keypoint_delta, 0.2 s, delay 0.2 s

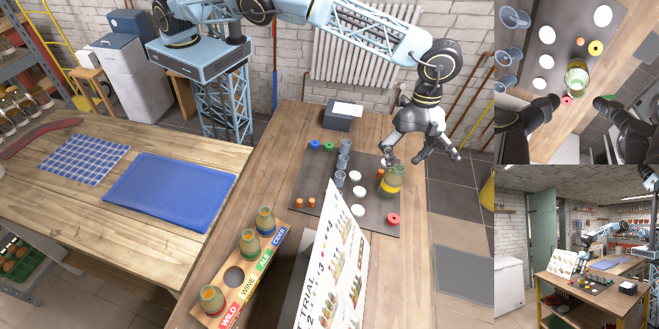R 405 599 532, 0 99 -16, 100 1 6, 50, tips 0 -38 176, 30 124 157, 0 35 178, -30 124 157. Base. Camera 776, -6 74 67, 100 8 0

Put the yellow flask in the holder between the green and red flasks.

R493497506497500499506500499t500500500i500500500m500501500r500500501 B500500500
